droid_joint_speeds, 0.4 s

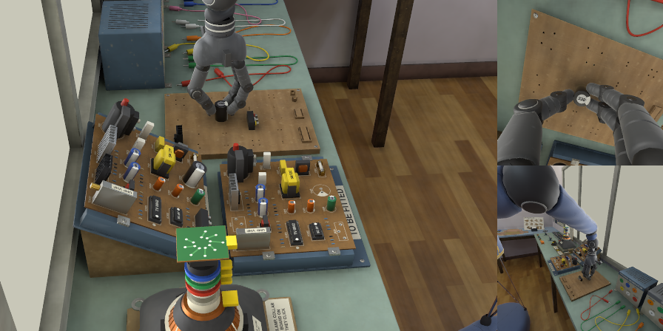R joints 107 28 -123 90 -65 14 -60, 850 -186 811, 0 0 -100, -86 -51 0, 19, tips 0 -21 176, 15 20 178, -15 21 178. Torso joints 604. Base. Camera 623 946 1591, 11 -76 -64, -99 -16 3

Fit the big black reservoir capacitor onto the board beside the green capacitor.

[0.11, 0.02, 0.12, 0.09, -0.17, 0.05, 0.35, 0.97, 0.000, 0.000, 0.000, 0.000, 0.000, 0.000, 0.000, 0.000, 0.000, 0.000, 0.000, 0.000, 0.000]
